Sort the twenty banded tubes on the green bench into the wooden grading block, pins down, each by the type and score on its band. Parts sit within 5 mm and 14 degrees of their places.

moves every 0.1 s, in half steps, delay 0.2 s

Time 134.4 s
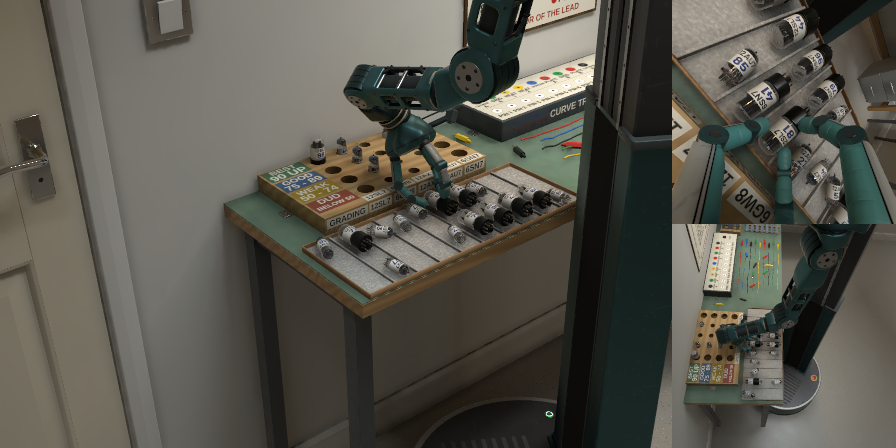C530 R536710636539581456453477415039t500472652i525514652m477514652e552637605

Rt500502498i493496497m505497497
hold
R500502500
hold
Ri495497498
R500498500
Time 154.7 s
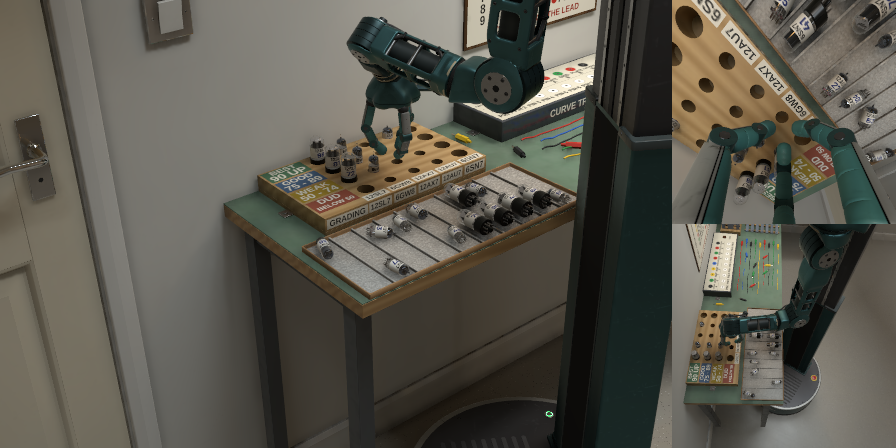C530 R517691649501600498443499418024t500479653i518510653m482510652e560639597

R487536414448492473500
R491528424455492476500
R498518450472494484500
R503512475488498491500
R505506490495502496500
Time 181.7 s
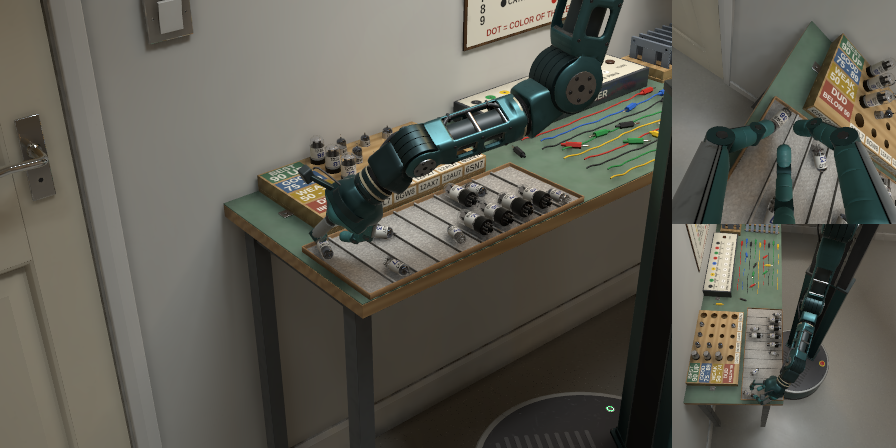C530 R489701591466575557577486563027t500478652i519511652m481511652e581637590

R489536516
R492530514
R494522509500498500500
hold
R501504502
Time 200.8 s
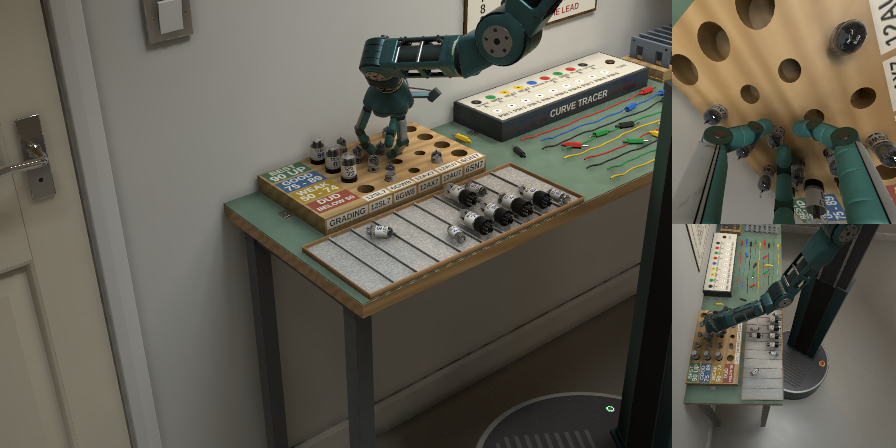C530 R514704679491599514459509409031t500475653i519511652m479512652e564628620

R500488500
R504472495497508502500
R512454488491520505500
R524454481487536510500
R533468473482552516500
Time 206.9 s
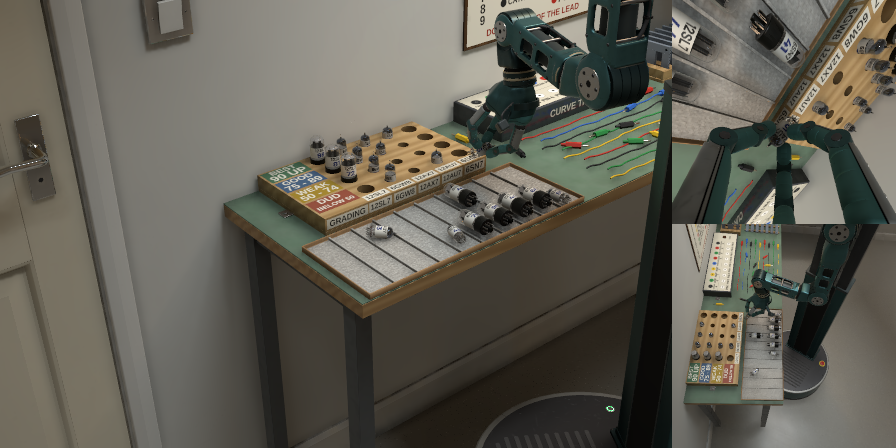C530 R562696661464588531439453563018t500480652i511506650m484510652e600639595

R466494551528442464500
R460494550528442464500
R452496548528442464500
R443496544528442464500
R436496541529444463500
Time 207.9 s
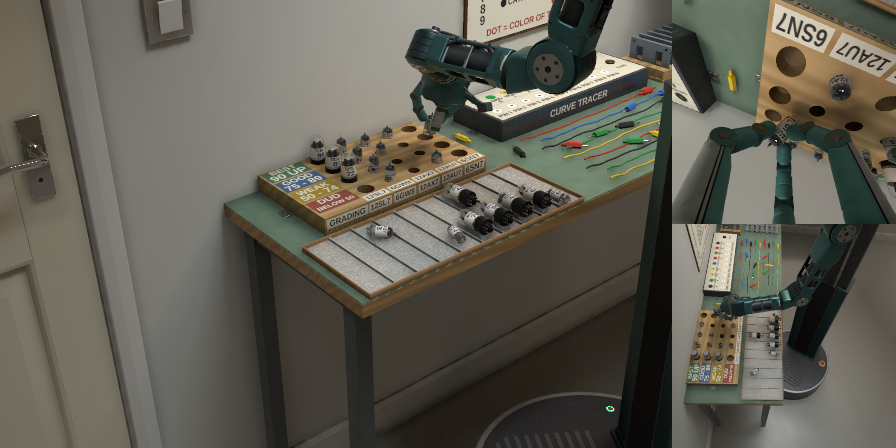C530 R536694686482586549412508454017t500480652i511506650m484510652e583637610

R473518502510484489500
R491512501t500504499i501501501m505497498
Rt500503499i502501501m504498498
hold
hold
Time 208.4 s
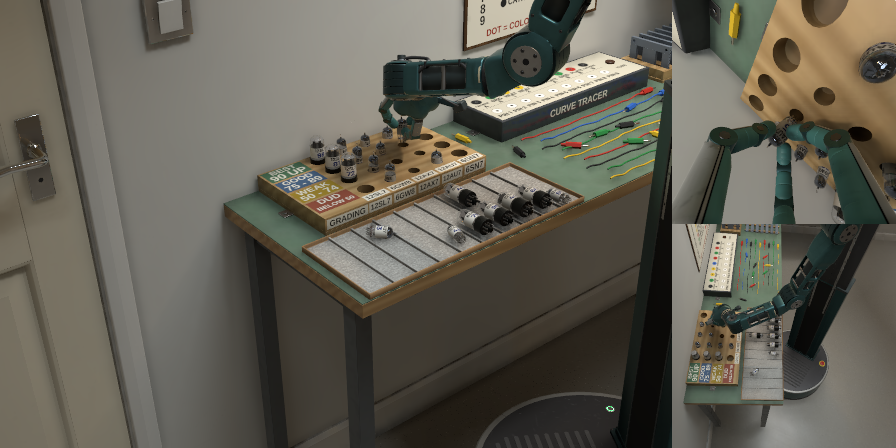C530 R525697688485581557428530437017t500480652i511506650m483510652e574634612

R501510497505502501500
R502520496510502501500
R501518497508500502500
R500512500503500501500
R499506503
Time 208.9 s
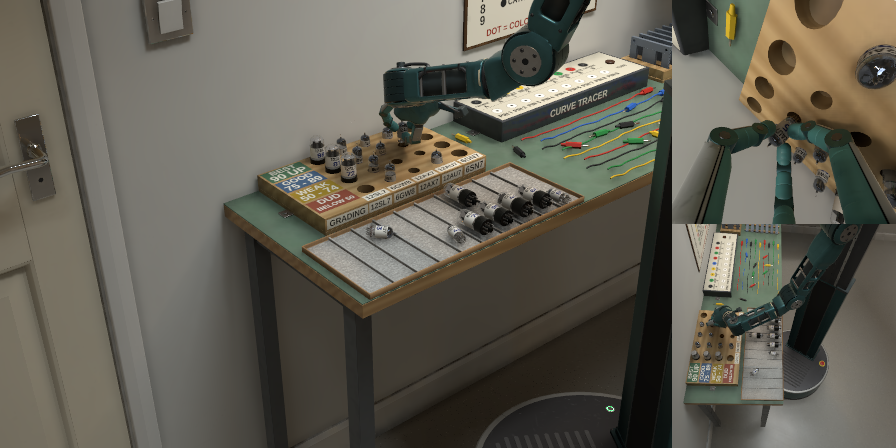C530 R525700688484579560427532439019t500480653i512507650m483510652e573634612

R499502505
R498504501
R500506496497500499500
R500506496482500494500
R498504497466500490500
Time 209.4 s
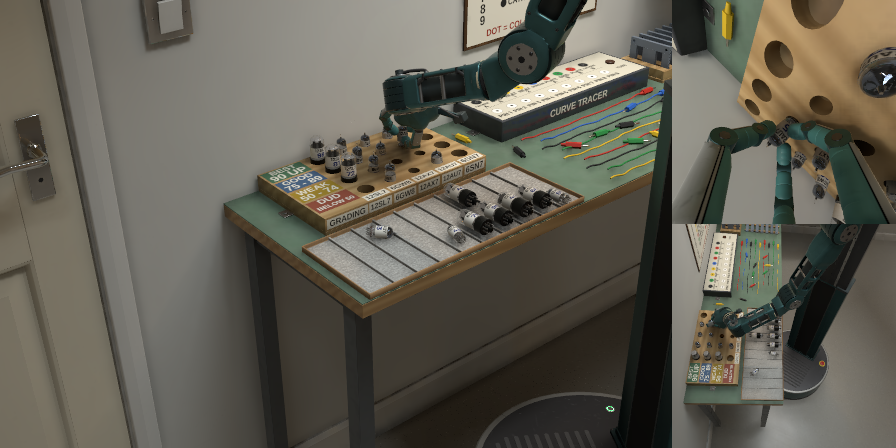C530 R525702689484578561427532439019t500480653i512507651m483510652e572633613

R497502499456500489500
R498502501455500488500
R500502504455500488500
R502504503459500490500
R503504501475500494500
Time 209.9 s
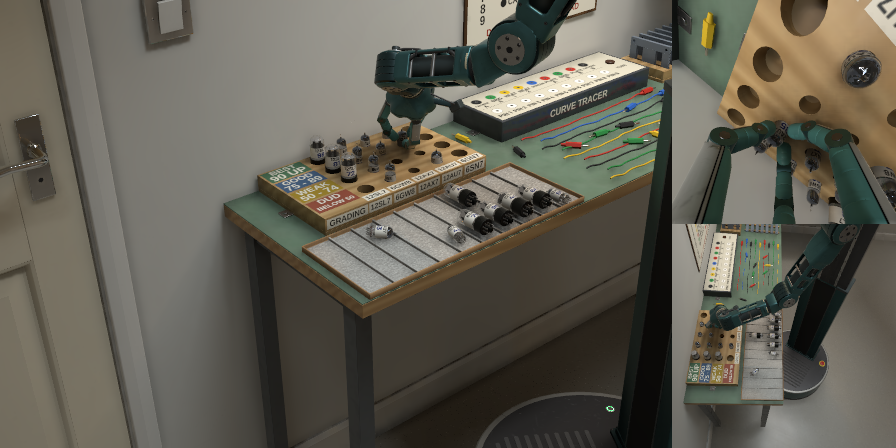C530 R525703687491593536429520432019t500480653i512507651m484509652e568630619

R502504496491500496500
hold
hold
hold
hold
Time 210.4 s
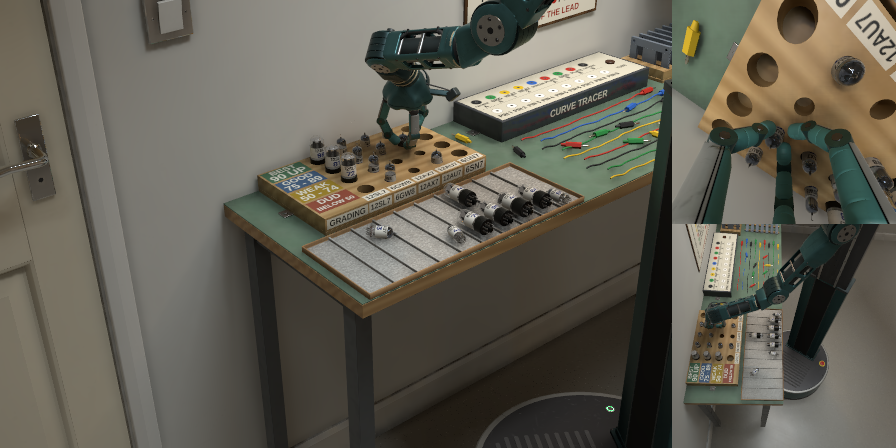C530 R525704687497599517430510429019t500480653i512507651m484509652e563625626

Rm502499499
Rt500501500m501500500
Rt500499500m499500500
Rt500498500i501501500
Rt500498500i502501500m498501500
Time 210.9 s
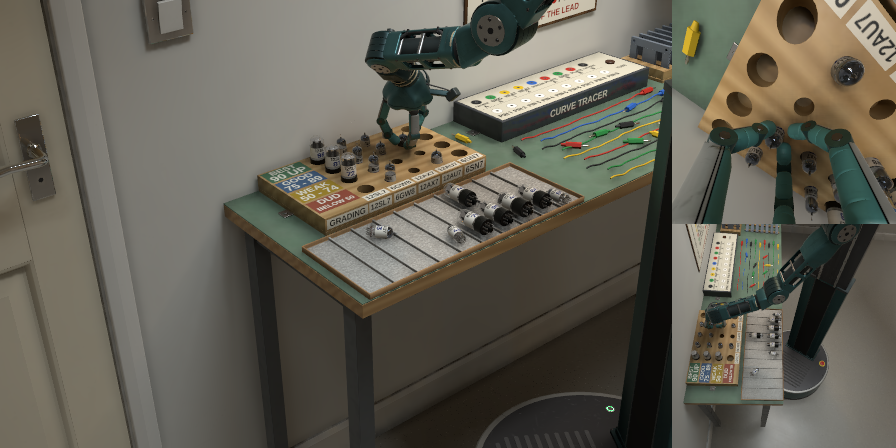C530 R525704687497599517430510429019t500480653i512507651m483510652e563625626

Rt500498500i503502500m498501500
Rt500495500i507504501m495503500
Ri508505501m495503500
Ri507504501
Ri505503501
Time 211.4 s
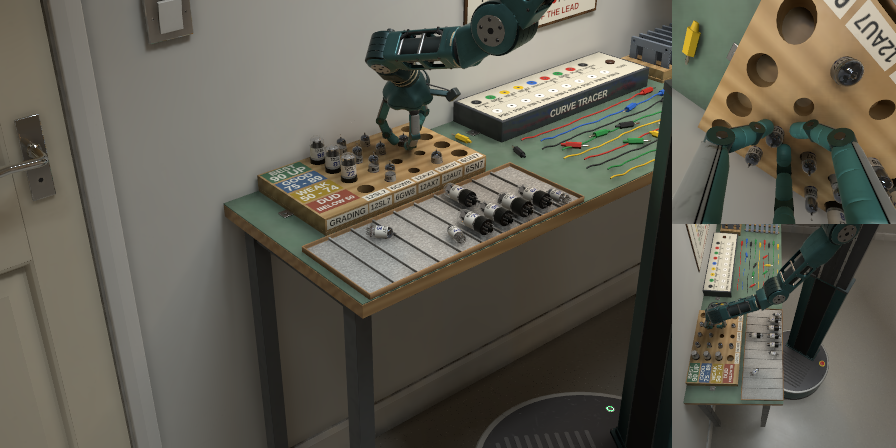C530 R525704687497599517430510429026t500476653i516509651m481511652e563625626

Rt500499500
R500494500
R503484498
R513462490496500498500m499500500
R526444477489498493500
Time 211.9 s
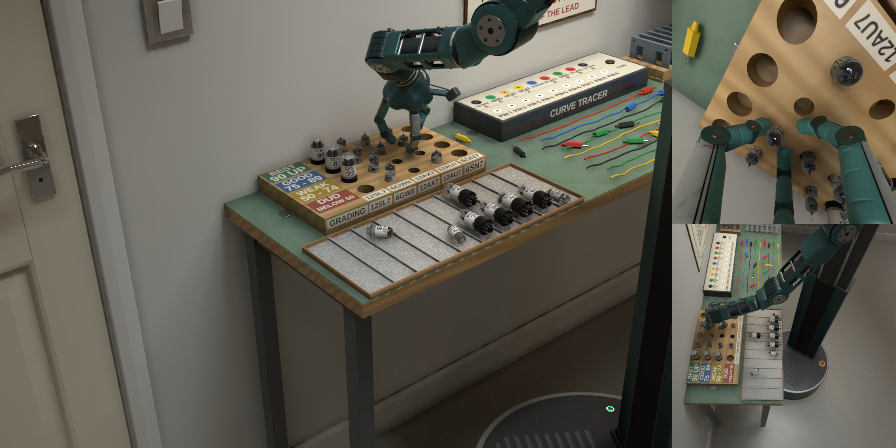C530 R525704687497599517430510429037t500472653i523513652m477513652e563626626

R553452456476494487500
R578470436466490483500
R592488428461488482500
R593500427457486484500
R593506427455484488500
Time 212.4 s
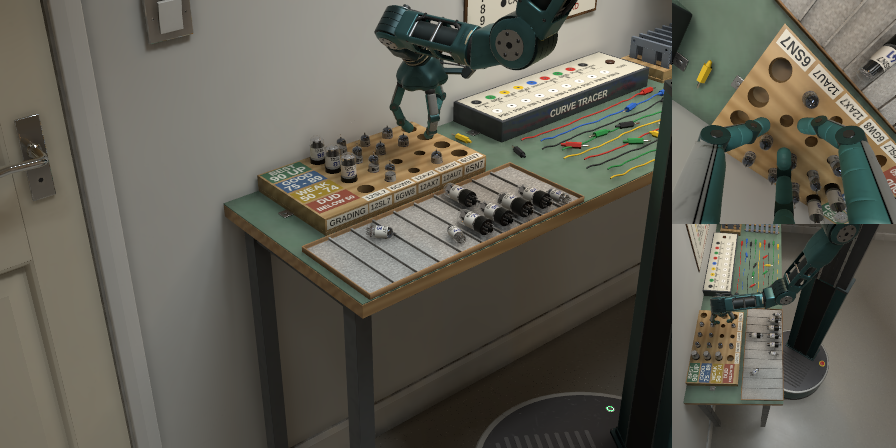C530 R536693678505600502434505425038t500472653i523514652m476514652e572631620

R595508426454482490500
R593510427455480492500
R592512428457478495500
R588516433460478499500
R576518440466480502500
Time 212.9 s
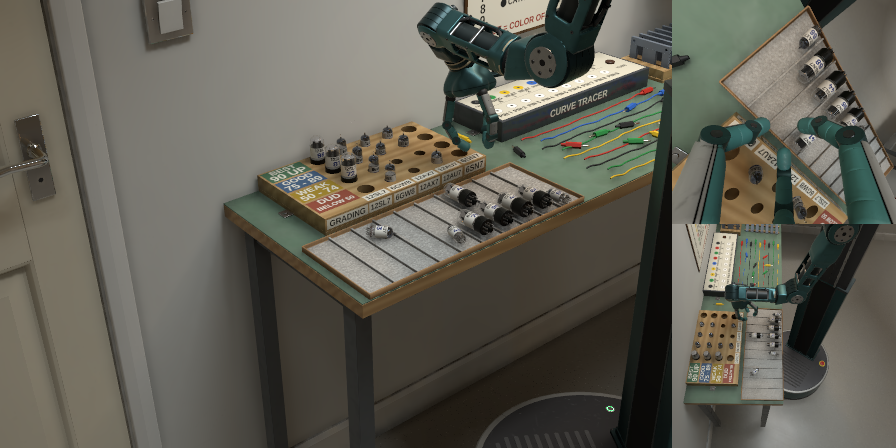C530 R559694659517593469444483419038t500472653i523514652m476514652e585636613

R547518462478486502500
R521516485
hold
hold
hold
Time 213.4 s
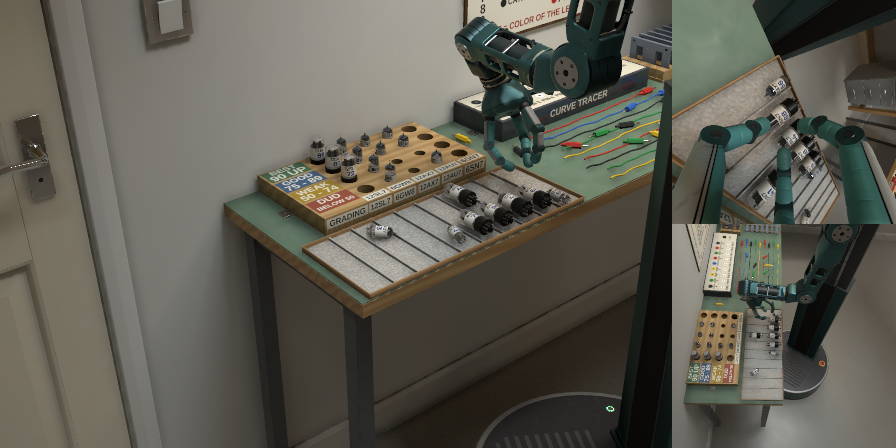C530 R578698644524581447458459419038t500472653i523514652m476514652e593638606

hold
R506518487
R512536477
R512542474
R509538480
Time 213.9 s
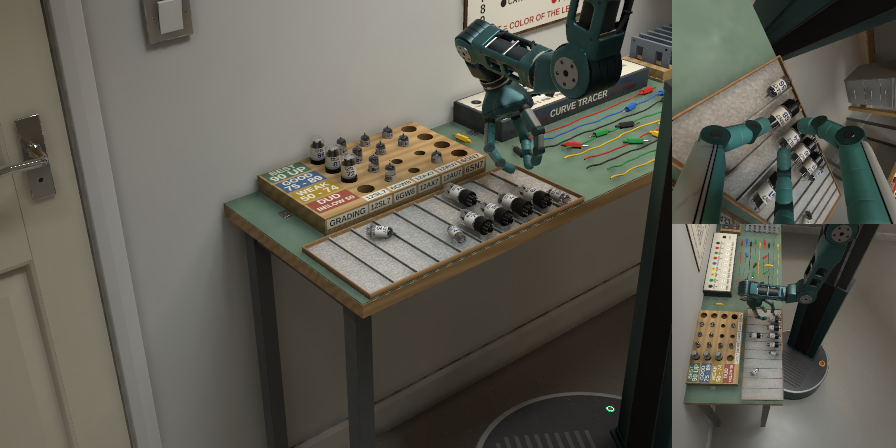C530 R579700644524581447457460419038t500472653i523514652m476514652e593639605

R506530487
R502520492
R501510495
hold
Rt500499500
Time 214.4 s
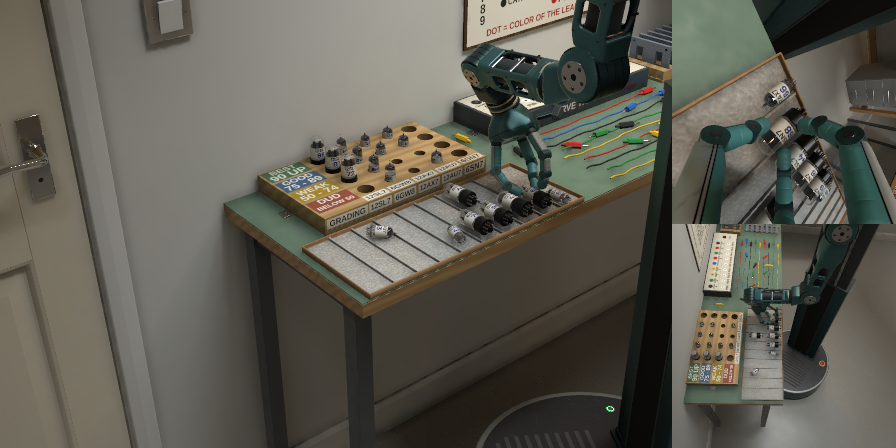C530 R581709639525581447457460419038t500472653i523514652m476514652e595639602

hold
Rt500503500i498499500m502499500
R500502500t500505500i493496500m507496500
Ri492495500m509495500
Rt500505500i501500500m504498500
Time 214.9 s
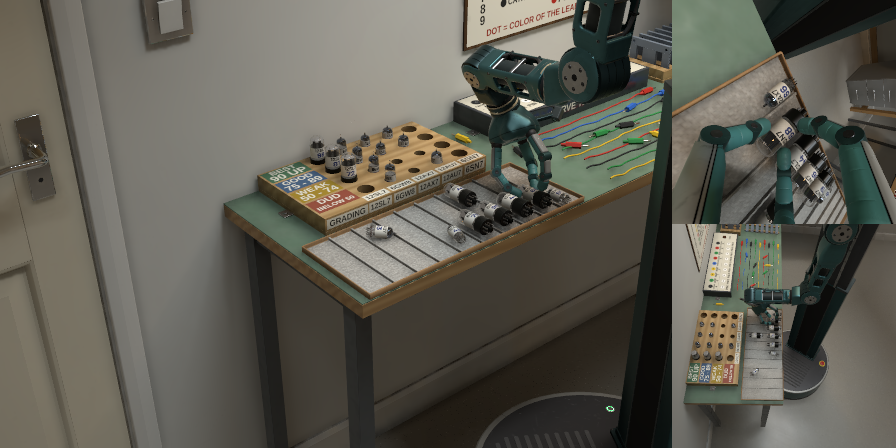C530 R581709639524581447457460419038t500473652i523514652m476514652e596639602

Rt500504499i495497498m503498498
Rt500505497i493496496m506497496
Rt500505497i492496496m507496496
Ri494497497
Rm506497497
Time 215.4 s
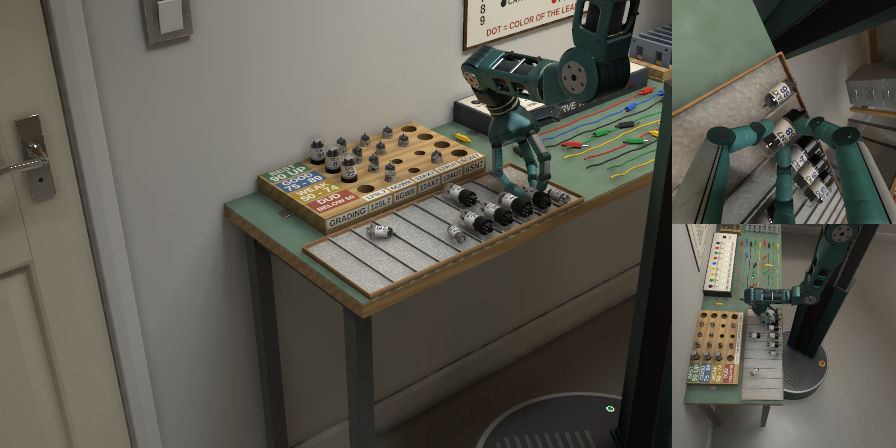C530 R581709639525581447457460419030t500477653i521512652m480512652e595639602

Ri497498499
Ri497499500
R498494501
R498480504501500502500
R489454516510500508500t500505498i496497498m506496497
R478430532521500515500
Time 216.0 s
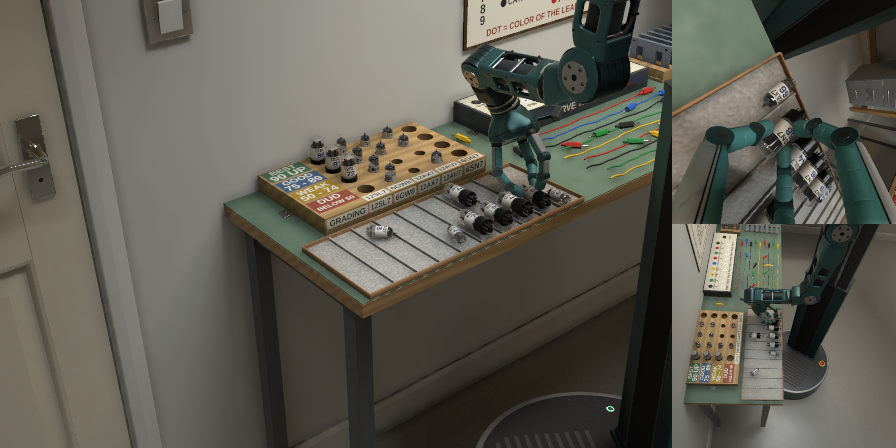C530 R581709639525581447457460419028t500477652i518510651m480511652e595639602

R460434557539498525500t500506498i496498498m507495497
R446450577552496536500t500507497i496498498m509494496
R438464587560496541500t500509496i496497498m510494495
R435474589560496541500t500510496i495497498m511493495
R433480590560496541500t500511496m513492494
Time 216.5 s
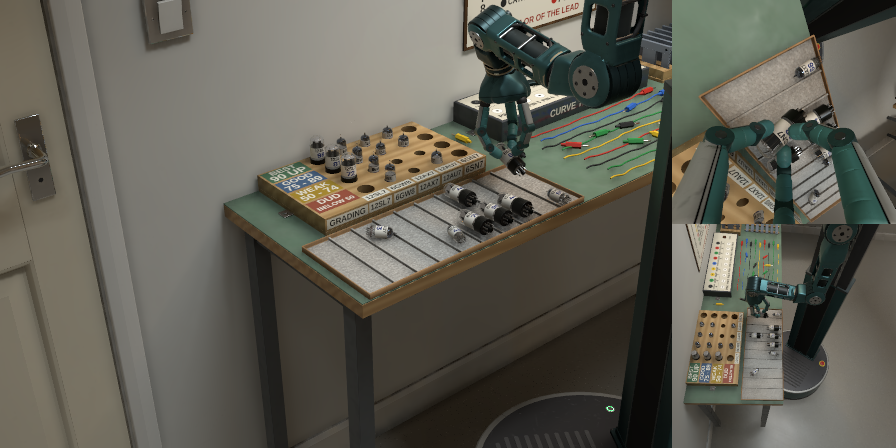C530 R571694653505597476466479408023t500478652i512507649m480511652e599639597

R436484591560496541500m513492494
R437490592561496542500m513492494
R441498588557498540500m513492494
R452510564544498530500
R467518541529498520500
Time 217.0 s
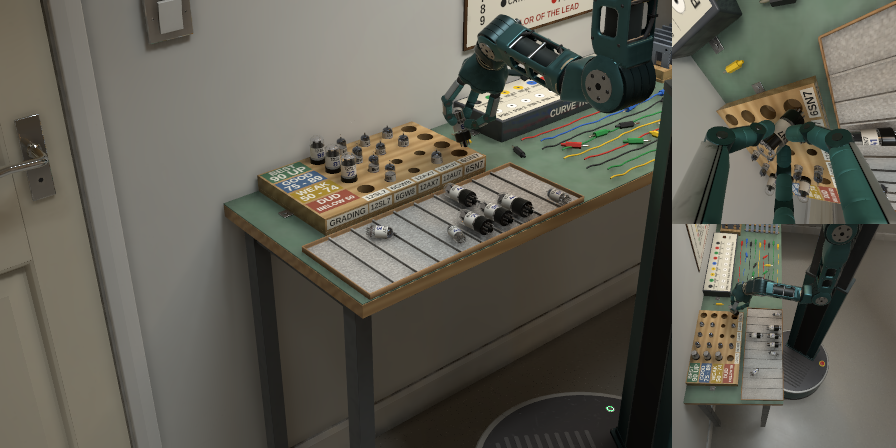C530 R554690676472593523471514405020t500478652i510506648m481511652e602639592

R484518519514498512500
R496514505i499500500m513491494
Rt500509496i501501501m511492495
Rt500507497i502502502m508493496
Ri502502501m509493496
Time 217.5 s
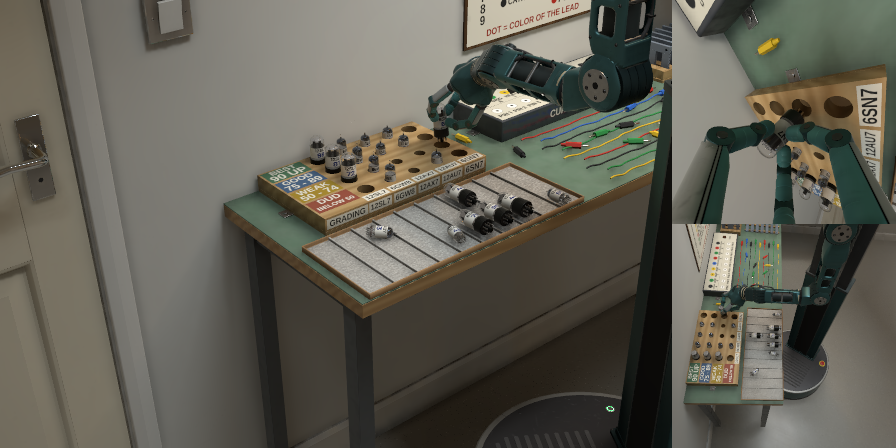C530 R546693687456580542468530410020t500478652i510506648m481511652e602639593

Ri501502501m509493496
Ri500501500m509493496
R498504501502502496500i499501500m509493496
R497510502504504495500i499501500m509493496
R498516501i499501500m509493496
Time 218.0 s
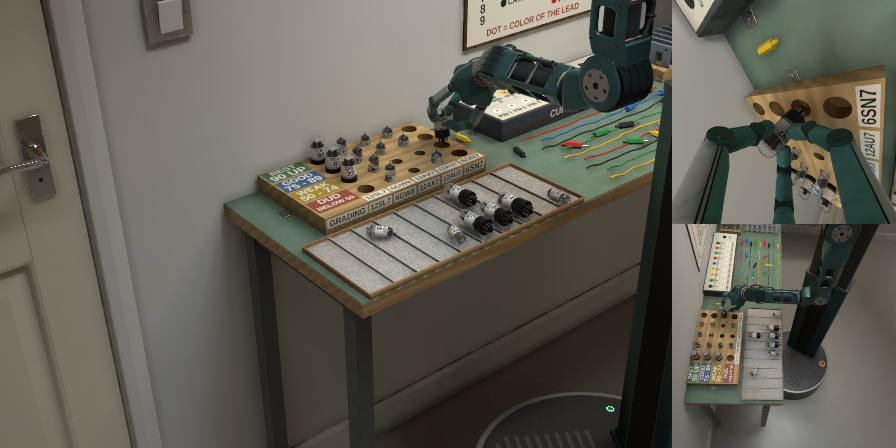C530 R546693687457580542468530410022t500478652i512507649m480511652e602639593

R503522498i499501499m509493495
R503520498i499501499m509493495
R500514500i499501500m509493495
R496506505i499501500m509493496
R494504506i499501500m509493496
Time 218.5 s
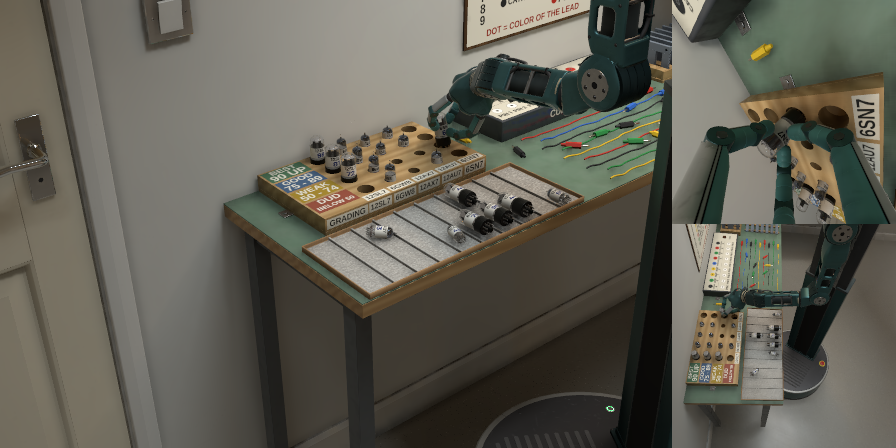C530 R546698687459580544467532411022t500478652i512507648m480511652e601639594

R497508502i499501500m509493496
R501512497t499507497i499501500m509493495
R506510494t499507497i499502500m509493495
R511506491t499507497i499502500m509493495
R512506488i499500500m509493496
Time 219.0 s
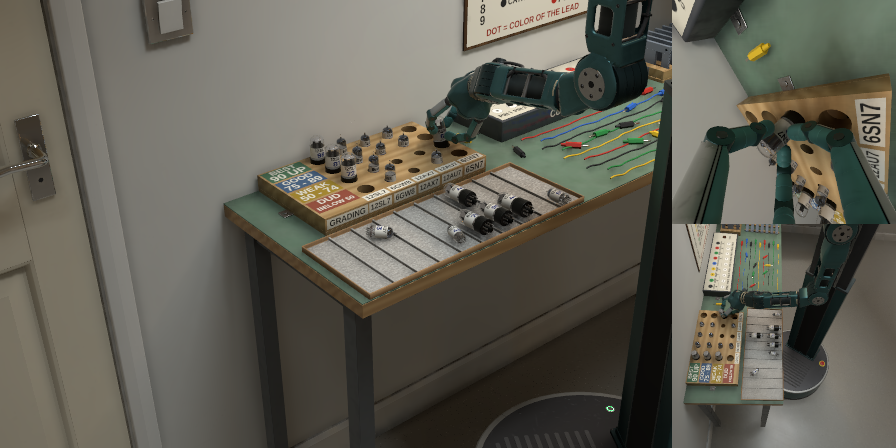C530 R546700687459580544467532411022t500478652i512507649m480511652e600639595

R510506489t500505498i503501501m505496498
R506504494m505496498
Rm505496498
Rm506495497
hold
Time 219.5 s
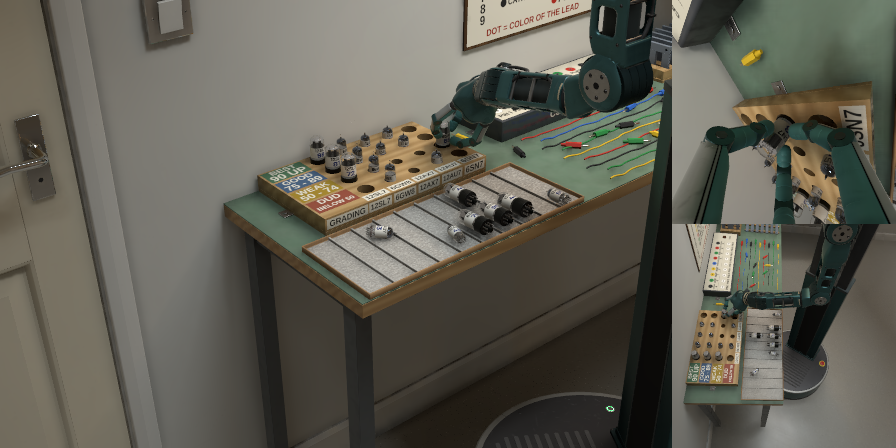C530 R548701685459580544467532411024t500478652i514508649m480511652e602639593

Rt500504498m504497498
Rt500501499m501499499
R500500500t500499500m499500500
Rt500499500i501501500m499501500
Rt500498500i502501500m499501500
Rt500498500i503502500m498501500
Rt500495500i507504501m495503500
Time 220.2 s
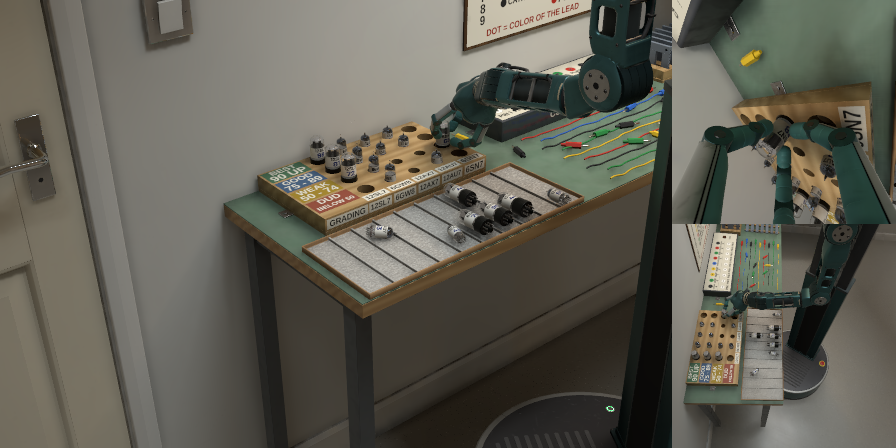C530 R548702685459580544467532411027t500476652i515508650m479512652e602639593

R500500500t500495500i508505502
Rt500496500i507504502
Ri505503502
hold
R500494500i502501501
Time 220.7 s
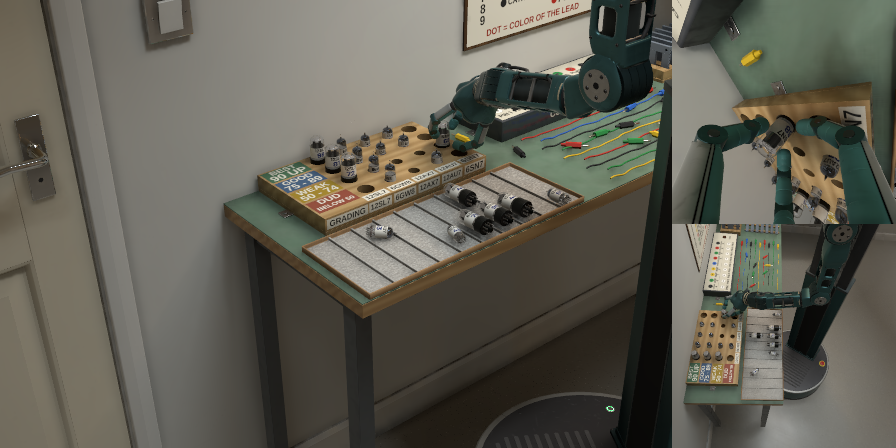C530 R548702685459580544467532411041t500471652i523513651m474515652e602639593

R500484500
R505468497498500497500i501501500
R513456490491500494500
R522458479483500487500
R534470468471500480500
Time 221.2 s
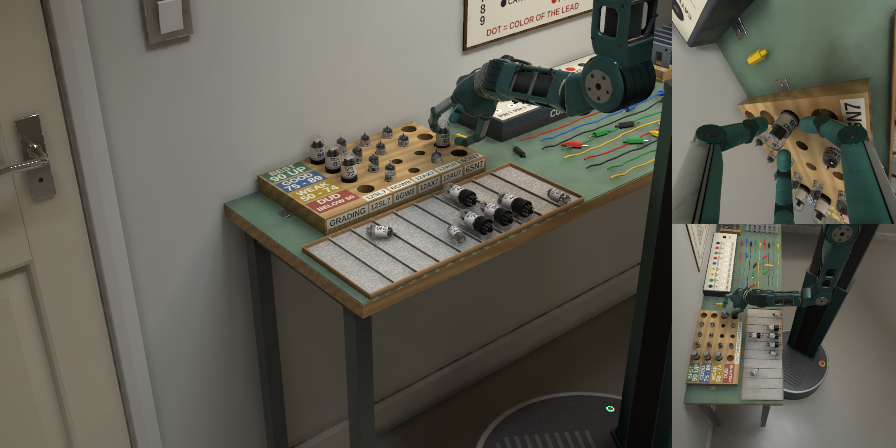C530 R548698685459580544467532411044t500470652i526515653m473515652e602639592

R548486452459500471500
R559496443450500465500
R561504439446500461500
R563510438444498459500
R566514439443498460500
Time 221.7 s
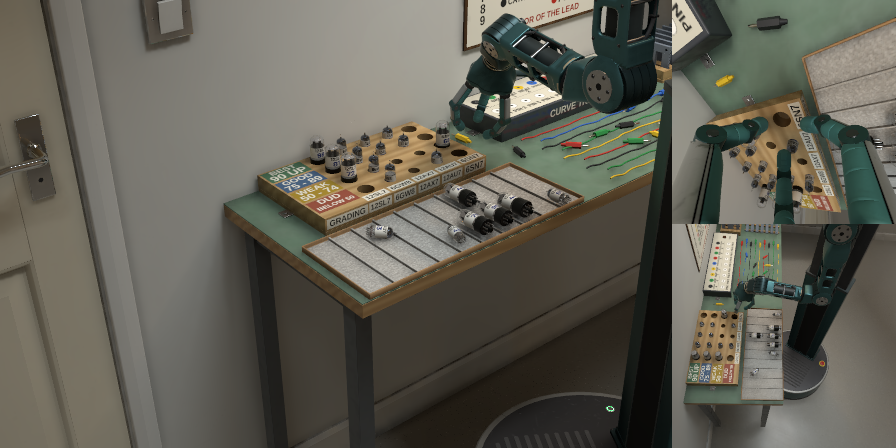C530 R561692672482597514472508404044t500470652i526515652m473515652e603639591

R567518441442500458500
R565518442443502457500
R563520443444502459500
R560524445447500460500
R554526451452500464500
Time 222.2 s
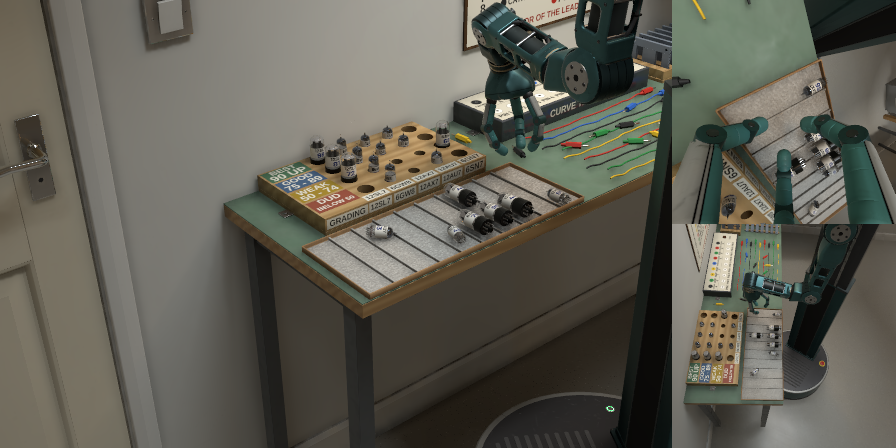C530 R579696655518592464468471410044t500470652i526515652m473515652e597639601

R536524466469500477500
R517518485487500489500
R505510497
hold
hold
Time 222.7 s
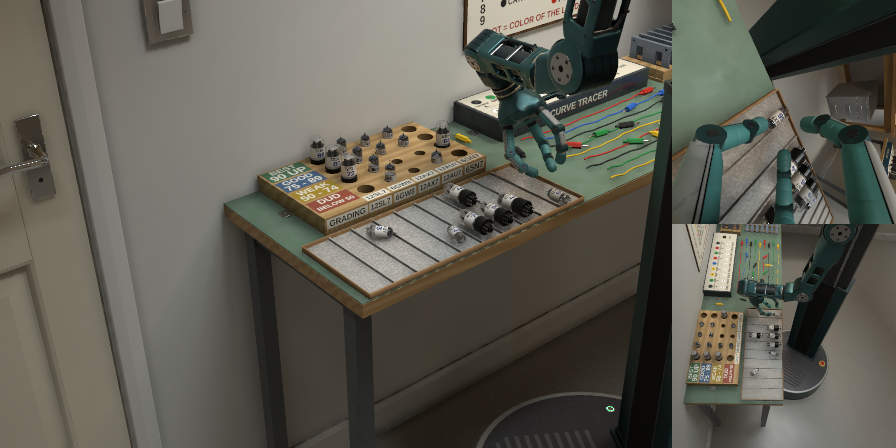C530 R590701645536571440460453421044t500470652i526515652m473515652e593638609

hold
R505516490t500504500i496498500m504498500
R512534481
R514540477t500504500i496498500m504498500
R513534478t500504500i496498500m504498500
R508528483t500504500i496498500m504498500
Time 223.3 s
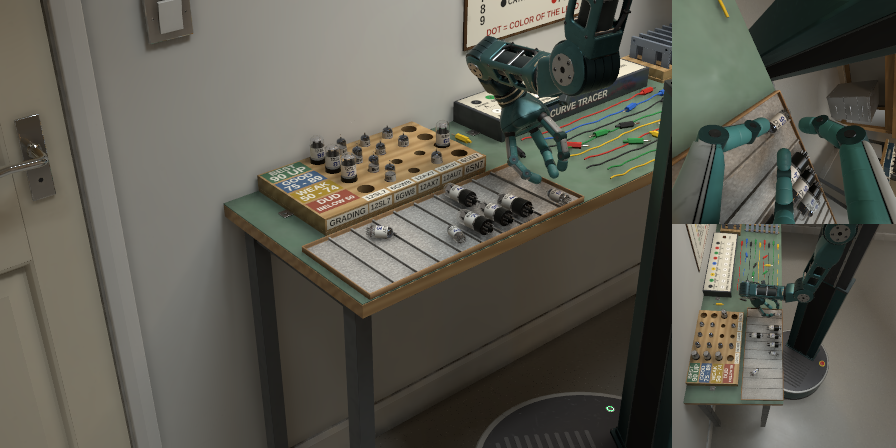C530 R591705643536571440460454421039t500473652i524514652m476514652e593638608

R505522490t500502500i497498499m503498499
Rt500505498i492495497m508495497
Rt500501500i498499500m501499500
R503504501t500504499i495497498m506497498
Rt500507498i492495496m509495496
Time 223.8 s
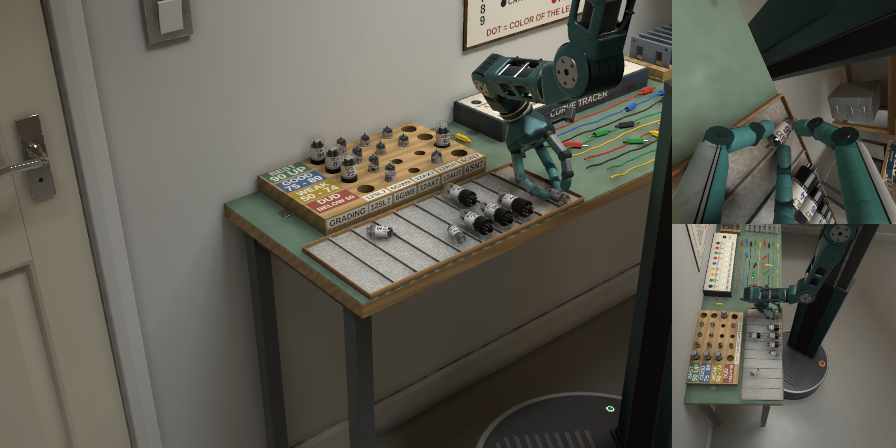C530 R593711640536571440460453421026t500478651i518510651m481511651e594638606

hold
Rt500504499i496498499m506497498
R499502498t500500501i505503503m500500501
hold
hold
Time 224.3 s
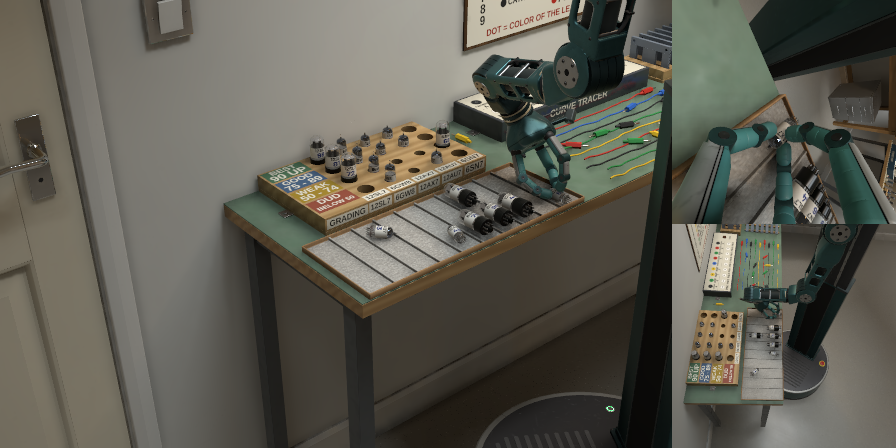C530 R593712640536571440460454421015t500481651i509505648m485509650e594639606

R502504499t500501499i501500500m502499499
R502502499
R501496497t500502499i498499499m503498499
R499482498t500503499i497498499m504498499
R490446503504500500500t500503499i499499500m503498499
R474418511513502499500t500501500i501501501m502499500
